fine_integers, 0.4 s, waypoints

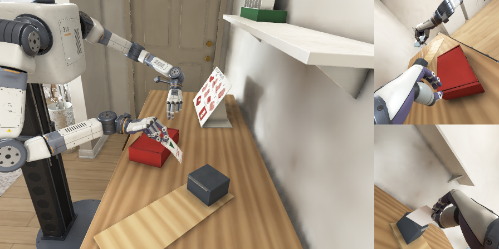R 506 -184 1015, 76 -20 -62, 63 -2 78, 0, tips 15 41 123, 22 51 125, 5 52 124, -10 43 56, -22 42 50. L 508 140 956, 0 -17 -99, 2 98 -17, 10, tips 15 -35 124, 23 -59 126, 6 -59 125, -10 -40 66, -21 -39 60. Camera 574 -954 1485, 2 89 -46, 100 1 6
50591,-18414,101481,17324,15373,6180,0,1494,4072,12334,2216,5127,12460,545,5172,12388,-999,4275,5571,-2185,4162,5043,50795,13982,95605,347,31290,-2699,972,1494,-3450,12404,2342,-5911,12574,593,-5934,12548,-991,-4001,6617,-2131,-3916,5956

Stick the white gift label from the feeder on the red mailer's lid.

46606,-10753,101116,18726,13277,5043,0,1646,5347,11876,2139,4344,12102,568,4652,12118,-1038,4227,5623,-2118,4082,5104,50807,13929,95567,200,31320,-2662,999,1494,-3428,12409,2342,-5861,12553,592,-5889,12530,-996,-4005,6652,-2103,-3922,5854
